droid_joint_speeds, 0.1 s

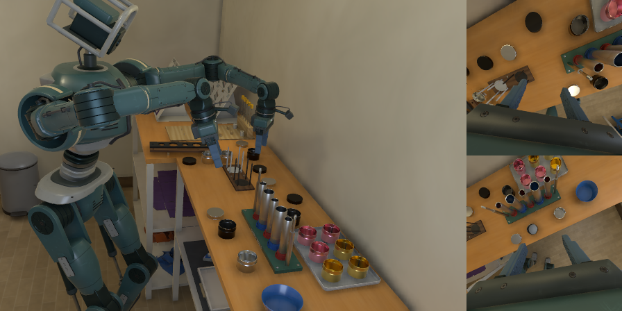R joints 117 30 -101 104 -83 75 -128, 481 -64 318, 33 12 -94, 36 -93 1, 70. L joints 103 45 -103 81 99 -88 33, 532 287 229, 0 1 -100, -3 -100 -1, 68. Torso joints 440. Base. Camera 812 -1113 830, -24 88 -41, 95 30 9

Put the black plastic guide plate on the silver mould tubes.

[0.07, -0.05, 0.02, 0.09, 0.00, 0.04, 0.14, 0.37, 0.04, 0.16, 0.01, 0.19, -0.01, 0.02, 0.03, 0.38, 0.000, -0.027, 0.010, 0.05]
